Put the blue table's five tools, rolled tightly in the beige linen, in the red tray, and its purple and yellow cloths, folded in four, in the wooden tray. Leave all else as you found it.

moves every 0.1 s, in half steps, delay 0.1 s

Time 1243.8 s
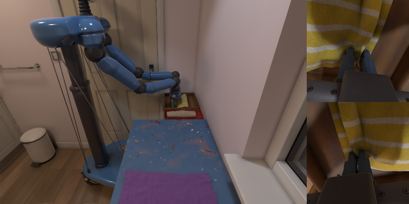C530 R535681542497600500600503495018e469613501 L538681577497600500400497504018e461612577

R492498501 L492500501
R494500501500500500506 L494500501500500502506
R494500501 L492500501
R494500501500500500506 L492500501500500500506
R492500501 L492500501
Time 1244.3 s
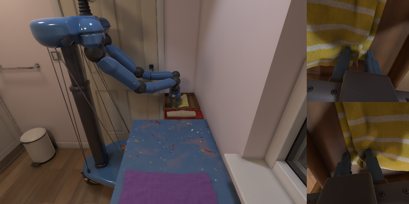C530 R533681542496600500600504495036e468614501 L536681577495600500400495504035e459613577

R492498499 L494500499
R494498499 L494500499
R496500499
L498500502
hold
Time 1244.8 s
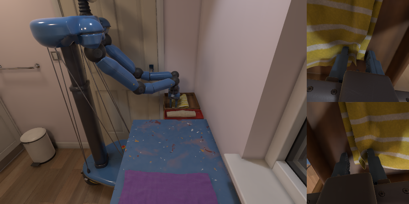C530 R532681542496600500600504495036e466615500 L535681577495600500400495504036e458614577

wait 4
L498502500
hold
hold
R500486500 L498488498500500498500
R500474500500500498500 L498476498
R500472500501500496500 L500472498498500498500
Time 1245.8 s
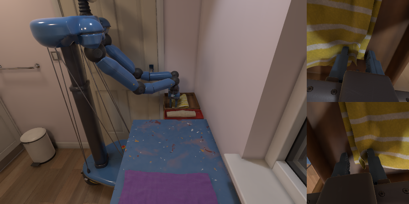C530 R532679542496600500600504495036e466615500 L535679577496600500400496504036e457616576

R498474500501500496500 L501472496499500496500
R500480500501500496500 L500480498501500496500
R502488500499500496494 L502488498501500496494
R502494500 L502494498
R502496500500500498500 L502496500500500498500
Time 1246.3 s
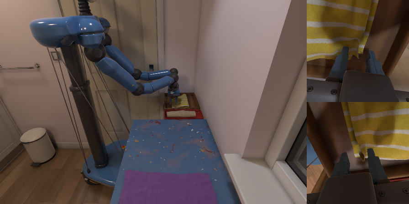C530 R532674542500600500600500495036e464617500 L535674577500600500400500504036e455617576

R502498500501500496500 L504498501501500496500
R504500501501500496494 L504500501499500496494
R504500501 L504498499
R506498499498500498494 L504498499500500498494
R506498499498500498500 L506500499500500498500
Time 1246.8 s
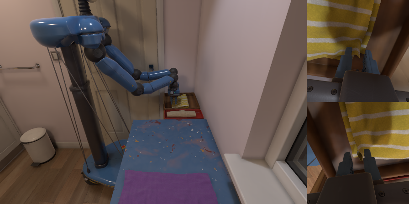C530 R533673542502600500600498495019e464617500 L536674577502600500400502504018e455617576

R504500501500500498494 L504500501500500498494
R502500500501500496500 L504498501501500496500
R500500498501500496496 L502500500501500496497
R500504500 L498504500
R500508500500500500497 L498508500500500500497
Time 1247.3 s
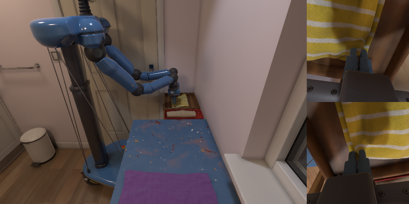C530 R534674542505600500600495495007e464617499 L537674577505600500400505504007e454618576

R498512502 L498514500
R496516501 L496516499
R492516501 L492516501
R492512501 L492512501
R492510499 L492510501
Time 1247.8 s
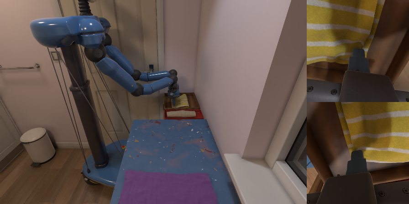C530 R533678542505600500600495495000e463618499 L536678577505600500400505504000e453618576

R494512499 L494510499
R496512501 L496512499498500498500
R496510501500500498500 L496510499
R496508499 L498508502500500498500
R498506500498500498500 L498506500500500498500
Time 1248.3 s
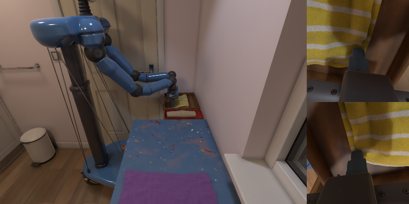C530 R531681542506600500600494495000e461619499 L535681577506600499400506504000e451620576

R502502498499500496500 L500504500500500498500
R506500499 L504500499500500498500
R510500500500500498500 L508500499500500498500
R514500500500500498500 L514500500501500496500
R516500499500500498500 L518500499
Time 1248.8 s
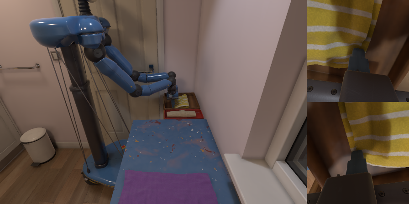C530 R533681542508600500600492495000e462619499 L536681577508600500400508504000e451620576

R519498497501500496500 L518500499498500498500
R521498497 L520500499
R520500499500500498500 L520500499500500498500
R520500501498500498500 L520500499501500496500
R518500499498500498500 L520500499
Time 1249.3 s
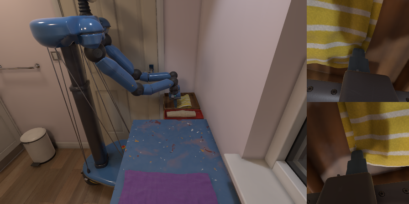C530 R538681542511599500599489495000e465616500 L541681576510599499401510504000e456616576

R518498499501500496500 L518500499500500498500
R516498499 L516500499501500496500
R510500500500500498500 L510500500
R506498501 L506500499498500498500
R504496501500500498500 L504496501
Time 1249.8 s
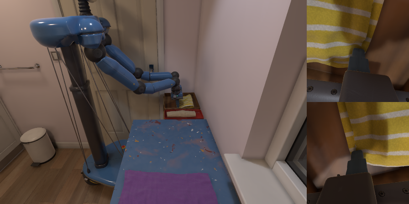C530 R542681542513599500599487495000e467614501 L546681576513599500401513504000e459614576

R502492500 L502492500
R500488500 L500488500
R500486500500500498500 L500486500500500498500
R502482498499500494500 L502482500501500492500
R504476499498500488500 L504476499500500488500
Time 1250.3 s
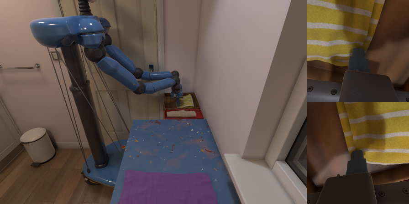C530 R543678542515599500599485495000e466615500 L546679576515599499401515504000e457615576

R506472499498500486500 L508472499498500486500
R510466500500500486500 L512466500498500486500
R514462500500500486500 L514462500500500486500
R514462500498500486500 L514462500500500486500
R508476499 L508476499
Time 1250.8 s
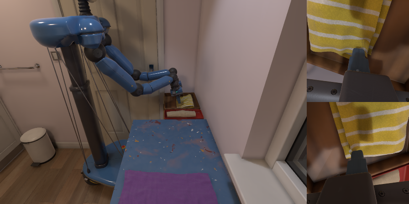C530 R546669542528596499596472496000e462618499 L549670576528596499404528504000e452619576

hold
R502500500500500498500
R500500500
hold
L498500500
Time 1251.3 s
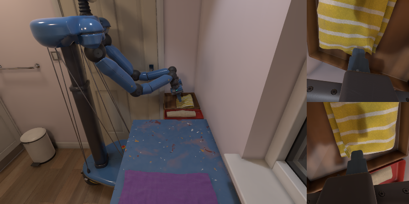C530 R547667542531595499595469496000e462619499 L550668576530595499405530504000e453619576

R500510500e502508500 L498510500e498512500
R500524500e502522500 L500522500e498524500
R500528500e500530500 L500528500e498532500
R500522500e500524500 L500522500e498524500
hold
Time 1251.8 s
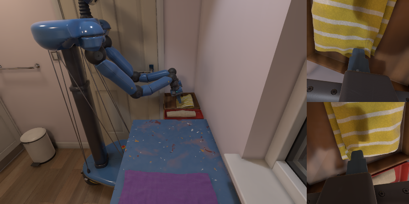C530 R547672542531595499595469496000e462624499 L550673576530595499405530504000e452624576

hold
R526490500499500496500 L529490497499500494500
R555486501500500490500 L558484493500500488500
R563486500500500488500 L566484493500500488500
R557490499500500488500 L562490494500500488500
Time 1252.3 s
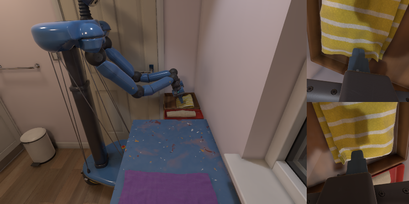C530 R556671542536593498593464496000e467620501 L560671575536593498407536504000e458619576

R549490500500500488500 L554490495500500488500
R542492501500500488500 L545490495500500488500
R536494500500500488500 L539492496500500486500
R533494499500500488500 L535494498498500486500
R526496500500498488500 L527496498498500488500
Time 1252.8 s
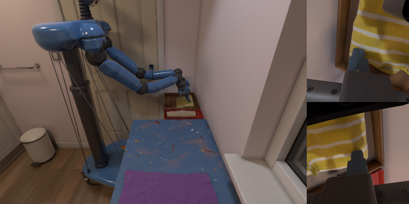C530 R567669542546589498589454496000e472615502 L572669574546589498411546504000e465613576

R520498501498498488500 L520498499500500490500
R514508500499500492500 L514508498499500492500
R508516499501500494500 L511516498499500492500
R506524499501500494500 L506524499
R504528499499500496500 L504528501501500496500
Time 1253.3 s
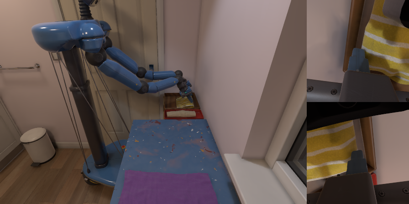C530 R572671542553585498585447497000e472615502 L577671574554584497416554503000e466612576

R502524500 L502524500
R500520502 L498522500
R498520500 L500518500
R498516500 L500516500
R500512500 L498512500
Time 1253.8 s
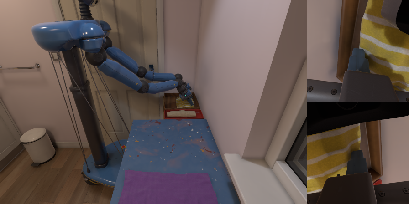C530 R572678542554584498584446497000e473614503 L577678574555584498416555504000e467611576

R500508500 L500506500
R502504498 L502504500
R506502499 L504500499
R512502498 L506500499
R516502499 L508500499
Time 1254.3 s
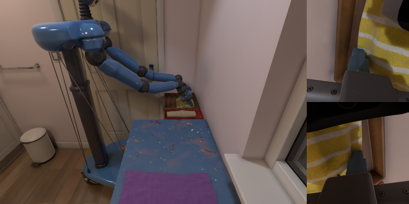C530 R573679542554584498584446497000e475612504 L578679574555584498416555504000e468609575

R516500499 L510500500
R516498499 L508500499
R512498498 L506498499
R508498499 L504496501
R504492501 L502488500
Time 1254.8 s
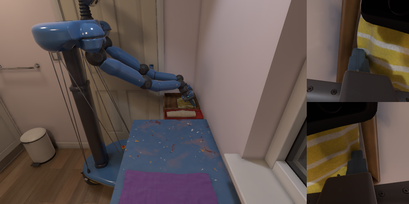C530 R577680541554584498584446497000e479606505 L580679573555584498417555504000e471606575

R502484500 L500480500
R500476500 L500468500
R500466500 L498460500
R498462500 L498466500
R496462497 L498476498
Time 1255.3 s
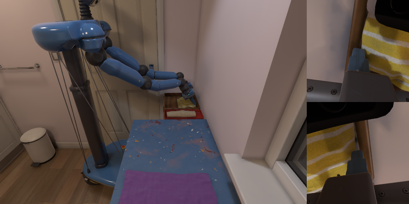C530 R578672542554584498584446497000e477609504 L580671574555584498416555504000e469609575

R494462485 L500486488
R489462470501502504500 L498496473
R479462454 L497500459
R471462444499500504500 L494500448
R466470446499500506500 L494500450
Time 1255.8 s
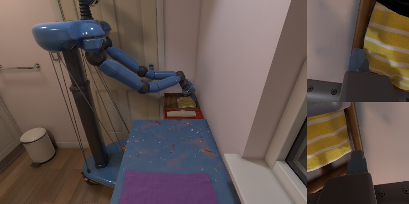C530 R574663534552585498585448496000e472618497 L579670567555584498416555504000e468610572

R468474458499500506507 L494502461
R470482475499500506500 L498508475
R470490487501500506510 L500516488
R471492493501500506500 L499520492
R468494495499500506515 L499520494
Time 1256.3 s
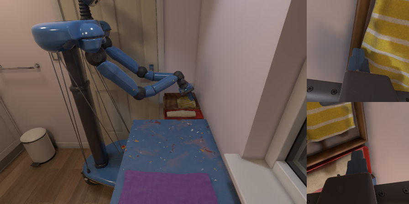C530 R565657525547588498588453496000e466623493 L579672559555584498416555504000e468609568

R466494496499500506500 L499518496
R464496496501500508505 L500518498
R464496498501500508500 L500518500
R467498501499500506500 L500516502
R480500501499500504500 L500512502
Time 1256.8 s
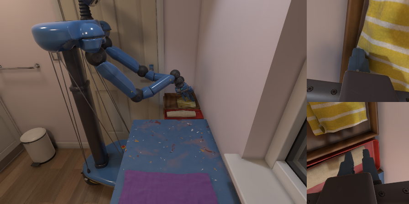C530 R556656524542591498591458496020e462626492 L579678558555584498416555504000e470607568

hold
L498490500
L498474500
L498462502
R498498500 L495458503500500500507
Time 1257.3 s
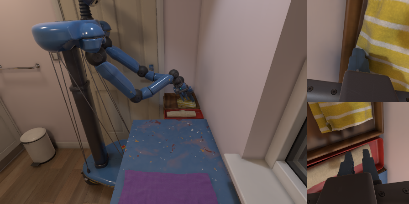C530 R554656524541591498591459496020e462626492 L578674558555584498416555504000e468609568

L491460505499500504500
L487468508501500508509
L482472511501500508500
L476474512501500508504
L467476515501500508500
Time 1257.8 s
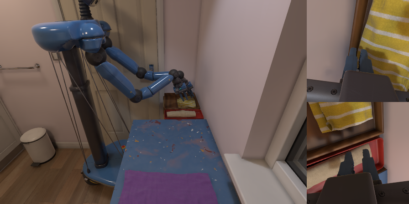C530 R554656524541591498591459496020e462626492 L575666560550586498414551504012e465613570

L461476518501500508504
L456478519501500508500
L452480520501500508504
L447484524501500508500
L449488524501500508500
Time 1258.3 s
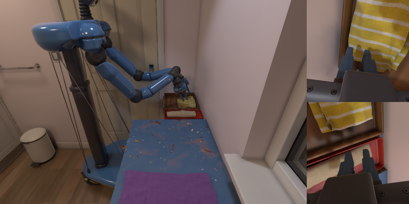C530 R554656524541591498591459496020e462626492 L561659566543590498410543504020e457620572

L467494515
hold
L500500500
hold
hold
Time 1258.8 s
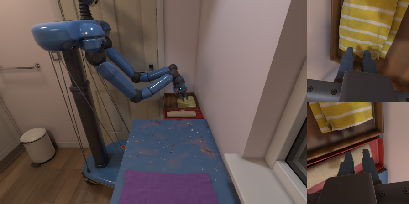C530 R554656524541591498591459496020e462626492 L557658568541591499409541504020e455622573

hold
B500499500
B498496499
B495492498
B492488497
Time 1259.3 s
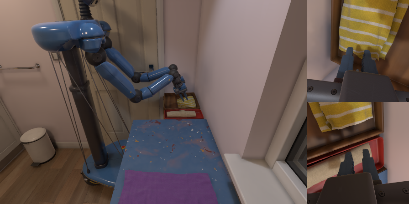C530 R554656523541591498591459496020e461626490 L557659566541591498409541504020e455622571

B490484497
B488480496
B486476495
B483473494
B481470493
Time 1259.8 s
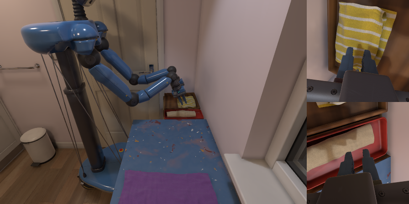C530 R548656507541591497591459494020e455626476 L552658550541591498409541506020e450622557

B479466492
B478463492
B476461491
B475459490
B473457490
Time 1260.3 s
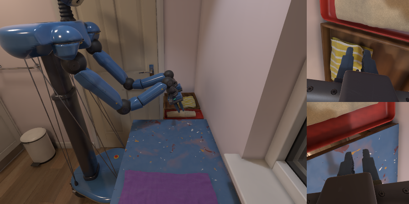C530 R537656475540591496591459491020e444626451 L543658518541591496409541510020e442622532

B472455490
B471453490
B470452489
B470451489
B470451489
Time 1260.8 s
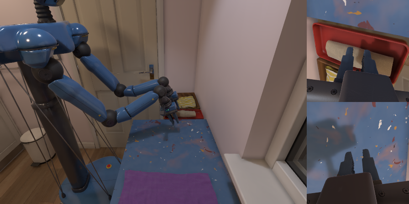C530 R523656440540591494590459487020e429626420 L530658483541591494410541513020e430622501

B470451489
B469451489
B470451489
B471452489
B471454489
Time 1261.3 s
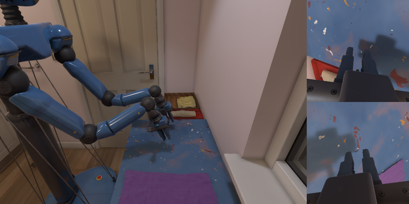C530 R508656408540591493590459484020e412626388 L517658450541591493410541517020e417622470

B472455490
B474457491
B475459491
B476461491
B478464492
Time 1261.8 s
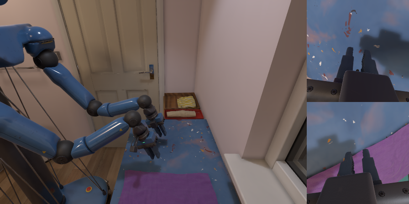C530 R493656377540591491589459480020e397626362 L504658420540591491411541520020e404622443

B480467493
B482470493
B484474494
B486478495
B488481496
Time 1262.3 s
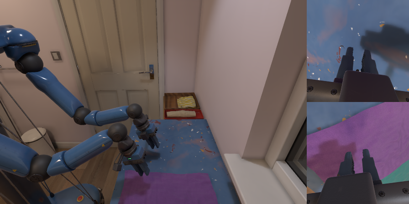C530 R482656357540591490589459478020e386626344 L494658400540591491412541522020e395622425

B491484496
B493488497
B495493498
hold
hold
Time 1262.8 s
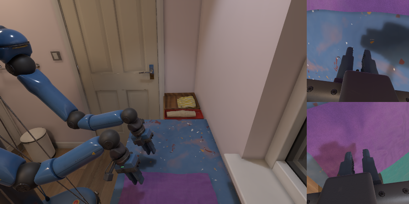C530 R478656350539591490588459477020e381626338 L490658392540591490412541523020e392622419

hold
hold
hold
hold
R478500463500496506503 L475500483500496506503
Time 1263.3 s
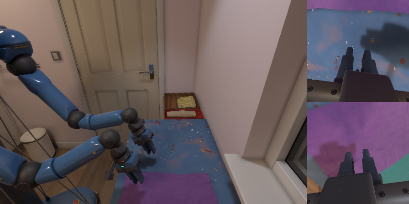C530 R478656351539591490588459477020e382626338 L491658393540591490412541523020e392622419

R461504430503490514506 L450502468503492512506
R454508422503488516500 L444502463503490514500
R457508426503490516510 L446502462501490514508
R459510434503490518500 L450504468503492514500
R463510442503490516503 L455506472503492514511
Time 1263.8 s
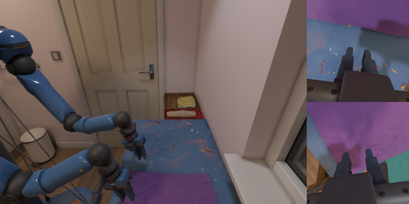C530 R467658331526596495595473486030e377630329 L477659383529596495406530516020e388624414

R468512449503490516500 L459506474501490514500
R470512455501490518503 L459506476501490514514
R474512465501490516500 L463506480503492514500
R479514473503490514500 L467506481503492514500
R483514479503494512500 L471506483501492514500
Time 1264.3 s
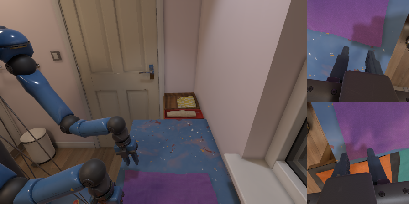C530 R459661320512599500599488495036e377630324 L466661377517599499402517508034e386624411

R485516485500498508500 L475508487501492514500
R487520489498500504500 L478510491500494510500
R487522489500500504500 L480514491500498506503
R490522492500500504500 L482518493500500504500
R494522494500500504500 L486520493500500504500
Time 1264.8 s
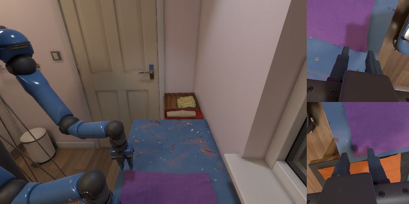C530 R456667316507600500600493496036e376631322 L460665374508600500400508504034e385624409

R498514498 L488522495500500506500
R500504500 L492522496
L496512498500500502500
L498502500
hold
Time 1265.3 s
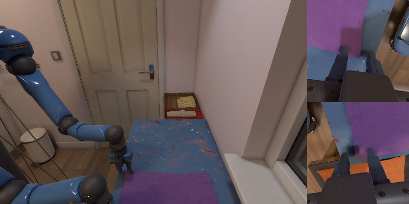C530 R456669316505600500600495496036e375631322 L458669373505600500400505504037e385624409

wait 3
R500500502
hold
hold
R500498500
hold
R500500500 L500500500
R500504500 L500504500
